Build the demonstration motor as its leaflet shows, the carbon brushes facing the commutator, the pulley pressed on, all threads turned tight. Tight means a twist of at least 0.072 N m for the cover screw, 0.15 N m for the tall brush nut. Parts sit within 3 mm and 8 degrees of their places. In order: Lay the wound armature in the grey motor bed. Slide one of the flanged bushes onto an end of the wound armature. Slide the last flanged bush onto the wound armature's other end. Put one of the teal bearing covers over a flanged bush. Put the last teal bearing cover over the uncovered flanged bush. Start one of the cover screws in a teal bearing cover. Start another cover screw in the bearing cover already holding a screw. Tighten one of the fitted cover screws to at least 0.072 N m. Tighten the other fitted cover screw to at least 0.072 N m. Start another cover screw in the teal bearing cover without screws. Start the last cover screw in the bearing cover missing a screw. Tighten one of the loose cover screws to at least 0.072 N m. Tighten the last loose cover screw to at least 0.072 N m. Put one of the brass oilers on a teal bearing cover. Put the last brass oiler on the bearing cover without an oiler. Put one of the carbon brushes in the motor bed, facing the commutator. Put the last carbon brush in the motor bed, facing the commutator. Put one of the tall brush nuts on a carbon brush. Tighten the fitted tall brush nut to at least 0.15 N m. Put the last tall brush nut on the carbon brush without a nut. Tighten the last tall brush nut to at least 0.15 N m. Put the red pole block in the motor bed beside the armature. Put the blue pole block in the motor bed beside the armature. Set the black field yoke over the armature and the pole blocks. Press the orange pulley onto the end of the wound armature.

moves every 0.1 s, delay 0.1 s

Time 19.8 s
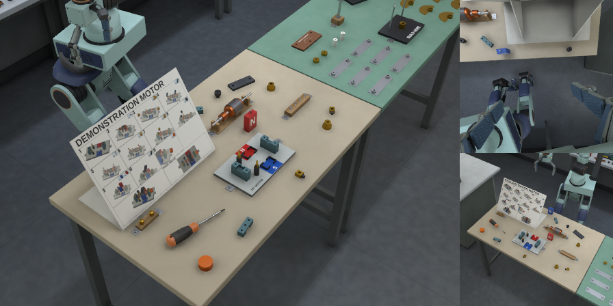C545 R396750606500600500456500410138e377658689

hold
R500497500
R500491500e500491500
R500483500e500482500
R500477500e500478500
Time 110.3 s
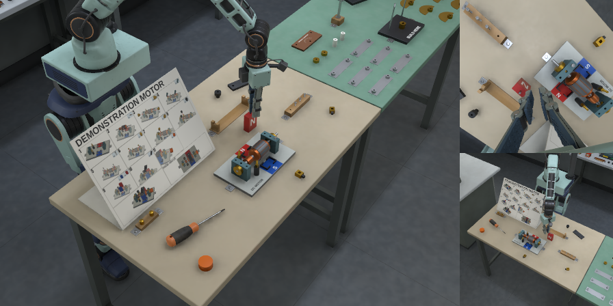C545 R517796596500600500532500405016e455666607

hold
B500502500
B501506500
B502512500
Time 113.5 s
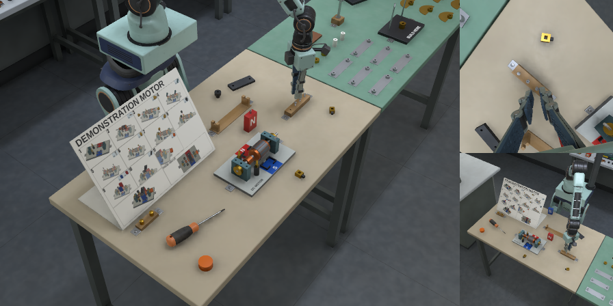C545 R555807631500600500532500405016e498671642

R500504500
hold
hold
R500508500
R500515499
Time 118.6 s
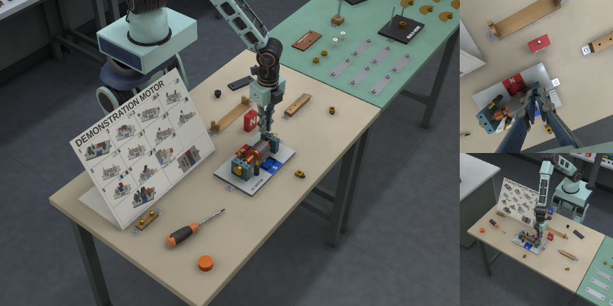C545 R525802582500600500575500566008e468669600

R500505500
R500505500
R500505501
R500500500
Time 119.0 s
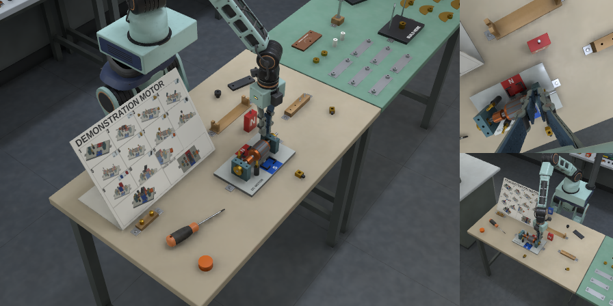C545 R526804582500600500575500566008e468670600

hold
hold
hold
hold
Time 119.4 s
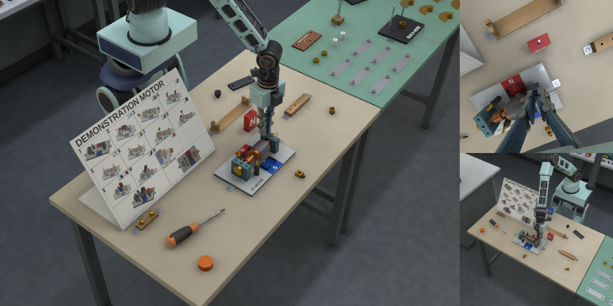C545 R526804582500600500575500566008e468670600

hold
R499500499500502500500
R499500499500511500500
R499500499500524501500
R499500500500540501500
R499500500500552501500
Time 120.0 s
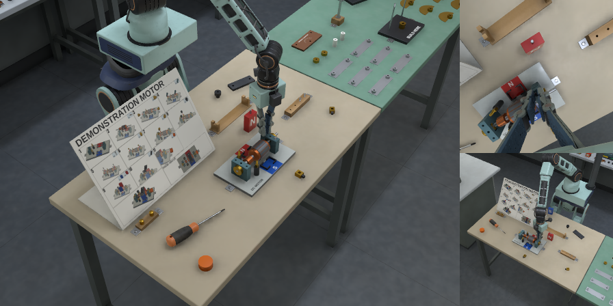C545 R526804582500600501586500551008e469670601

R499500500500557501500
R499500500499557501500
R500500500499557501500
R500500499500557501500
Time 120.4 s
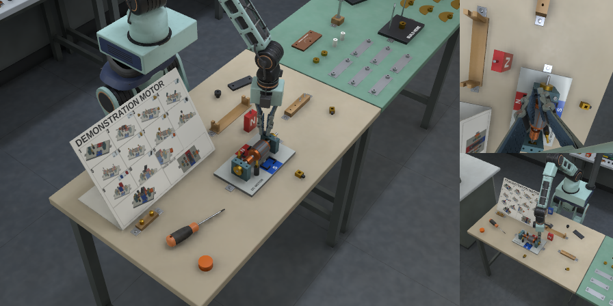C545 R525804582500600501596500471008e475668607

R500500499500557501500
R500500499499557501500
R500500500499557501500
R500500499499557501500e515500519
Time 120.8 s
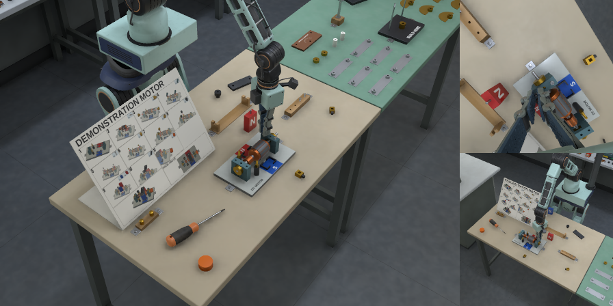C545 R525804582500600501538501408008e480667614

R500500499500557500500
R500500499500557500500
R500500499499557501500
R500500499499557501500
